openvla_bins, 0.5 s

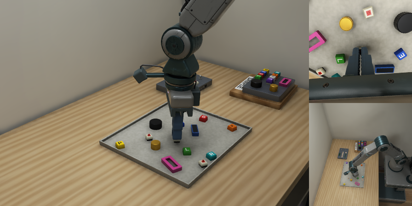R 52 70 893, -2 89 45, -7 -45 89, 3. Base. Camera 1318, 2 -89 -45

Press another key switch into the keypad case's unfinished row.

141 70 171 126 169 148 0 128 128 128
